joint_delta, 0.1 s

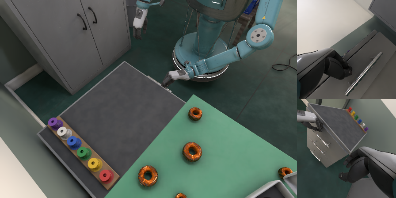R joints 46 31 -38 119 25 -94 39, 525 -164 676, -13 -2 -99, 98 14 -14, 28, tips 15 25 124, 21 68 125, 4 68 125. L joints 65 26 -102 67 -72 -44 144, 650 85 554, 64 -31 -70, -64 30 -71, 0, tips 14 -39 124, 21 -48 125, 4 -47 124. Torso joints 115. Base. Camera 1110 399 1358, -38 -34 -86, -65 76 -2

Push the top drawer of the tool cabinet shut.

R500500500500500501500501t500500500i500500500m500499500 L507486502468490514523500t500495499i501498500m500499501 B500500500
